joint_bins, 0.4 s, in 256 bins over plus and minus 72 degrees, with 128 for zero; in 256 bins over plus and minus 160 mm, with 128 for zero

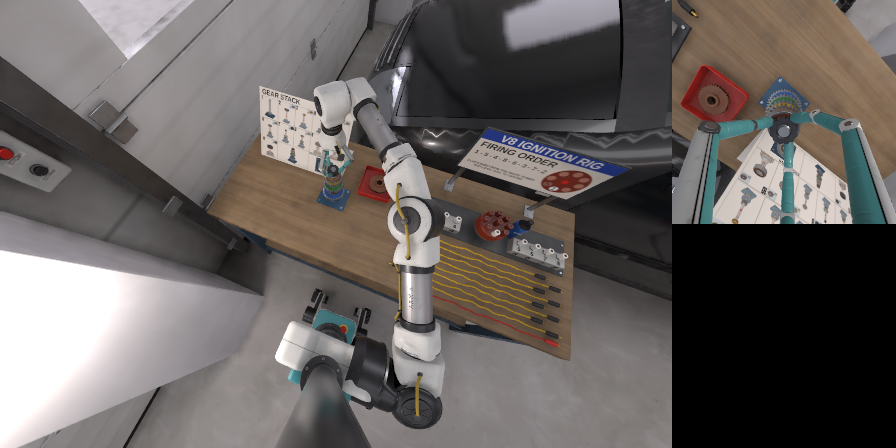R joints 128 -15 -121 37 -44 92 125, 622 203 219, 0 0 -100, -17 99 0, 35, tips 0 -24 198, 23 4 198, -16 18 199. Torso joints 229. Camera 170 18 925, 33 13 -93, 35 -94 0

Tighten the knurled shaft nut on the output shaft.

128 127 127 126 129 129 142 28 129 128 129 127 134 129 126 123 127 128
